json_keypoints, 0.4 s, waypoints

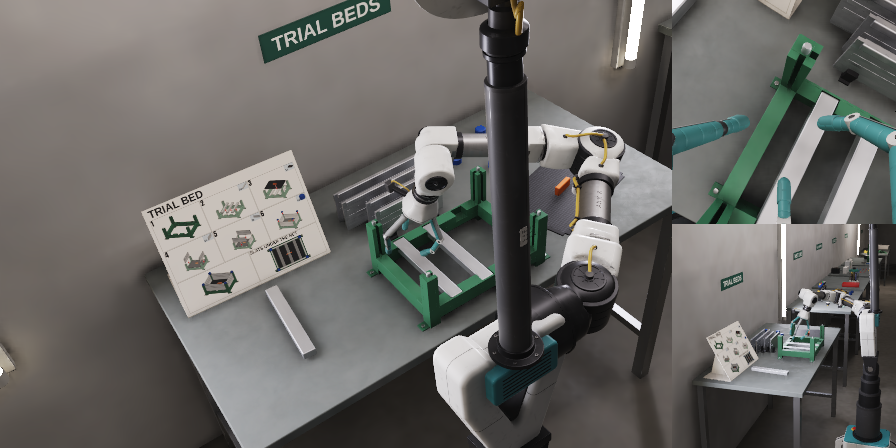R 537 -144 154, 35 9 -93, -1 -100 -10, 81, tips 0 -48 200, 40 23 199, -40 23 199. Base. Camera -566 518 1368, 69 -31 -66, -51 -85 -14
{"arm": {"points": [494.7, -154.5, 265.4, 537.3, -93.6, 158.6, 536.8, -193.9, 148.7], "thumb": [0.0, -47.8, 199.6], "index": [39.8, 23.4, 199.2], "middle": [-40.2, 23.2, 199.1]}, "base": [0.0, 0.0, 0.000]}

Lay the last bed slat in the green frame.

{"arm": {"points": [534.0, 2.6, 234.6, 582.8, 63.5, 130.4, 578.0, -37.0, 118.6], "thumb": [0.0, -47.3, 199.6], "index": [40.1, 23.5, 199.2], "middle": [-40.6, 23.4, 199.1]}, "base": [-0.1, 0.0, 0.000]}
